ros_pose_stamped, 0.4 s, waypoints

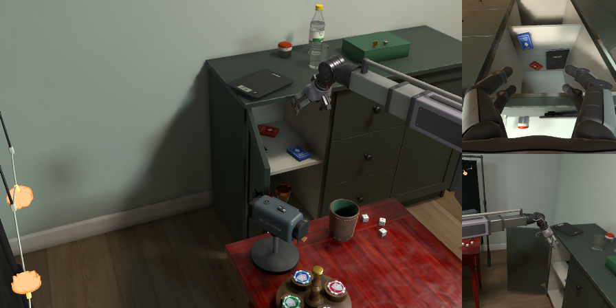R 450 -698 787, 16 -51 -85, 95 31 0, 85, tips 18 -50 147, 18 50 147, -18 50 147, -18 -50 147. Camera 822 876 1638, -4 -83 -56, -100 5 -1
pose: {position: {x: 0.4499, y: -0.6975, z: 0.7871}, orientation: {x: 0.564, y: 0.778, z: -0.164, w: 0.224}}
gripper: {position: 0.0846}
thumb: {thumb_x: 0.0184, thumb_y: -0.0503, thumb_z: 0.1468}
index: {index_x: 0.0184, index_y: 0.0503, index_z: 0.1468}
middle: {middle_x: -0.0184, middle_y: 0.0503, middle_z: 0.1468}
ring: {ring_x: -0.0184, ring_y: -0.0503, ring_z: 0.1468}

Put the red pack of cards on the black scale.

pose: {position: {x: 0.4498, y: -0.6966, z: 0.6892}, orientation: {x: 0.564, y: 0.779, z: -0.163, w: 0.222}}
gripper: {position: 0.0850}
thumb: {thumb_x: 0.0184, thumb_y: -0.0505, thumb_z: 0.1468}
index: {index_x: 0.0184, index_y: 0.0507, index_z: 0.1468}
middle: {middle_x: -0.0184, middle_y: 0.0507, middle_z: 0.1468}
ring: {ring_x: -0.0184, ring_y: -0.0506, ring_z: 0.1468}
